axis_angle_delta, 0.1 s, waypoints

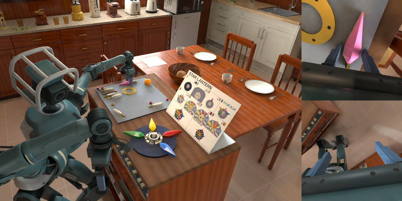R 330 -349 280, 0 0 -100, 0 -100 0, 110. L 309 709 26, 0 -1 -100, -49 87 -1, 52. Base. Camera 470 -877 911, 0 83 -55, 100 1 2

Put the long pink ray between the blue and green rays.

right position: 0.0 0.0 0.0
left position: 0.0 0.0 -0.2; rotation: -0.15 0.24 0.96 0.9
base: -0.1 0.0 0.0
